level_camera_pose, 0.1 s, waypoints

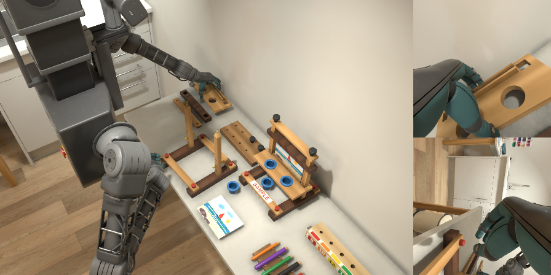R -230 1245 1012, 39 58 71, -88 0 48, 10, tips 15 34 124, 21 59 125, 4 59 126, -12 60 122. L -27 1307 1511, 11 99 6, -88 12 -46, 80, tips 15 1 125, 24 -94 125, 6 -94 126, -10 -41 59. Base. Camera 1366, -2 73 68, 100 3 0
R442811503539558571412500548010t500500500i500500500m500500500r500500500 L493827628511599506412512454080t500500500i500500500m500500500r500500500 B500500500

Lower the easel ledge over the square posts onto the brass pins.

R443811503540558571413500549010t499500500 L493813624511599506412513454066t501479501i499510501m500509500r500499497
